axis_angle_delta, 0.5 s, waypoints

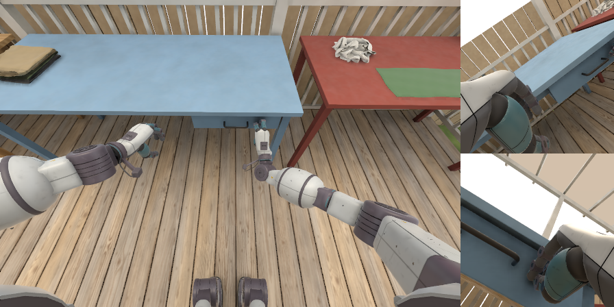R 799 -141 710, 98 3 -22, 22 0 98, 0, tips 18 55 148, 33 58 152, 5 64 152. L 583 286 838, 33 -8 -94, -92 20 -34, 43, tips 22 -26 153, 30 -89 154, 6 -90 154. Base. Head 0 58. Camera 198 0 1393, 53 0 -85, 0 -100 0

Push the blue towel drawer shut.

right position: 1.3 -0.1 -0.1; rotation: 0.29 0.83 0.48 0.1; gripper: 0.5; thumb: 0.1 -1.3 0.3; index: -0.1 0.9 0.4; middle: 0.0 0.2 0.3
left position: 0.1 0.0 -0.1; gripper: 4.3; thumb: 0.0 0.0 0.0; index: 0.0 0.0 0.0; middle: 0.0 0.0 0.1
base: 0.0 0.0 0.0
head: 0.1 0.0
